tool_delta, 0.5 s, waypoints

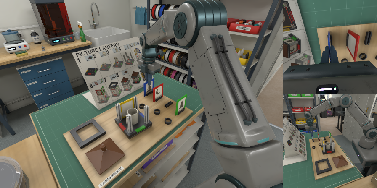R 31 406 694, 0 100 0, 68 0 -73, 3. Camera 492, -1 57 82, 100 2 0

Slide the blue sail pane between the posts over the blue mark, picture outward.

R485511441500500486497
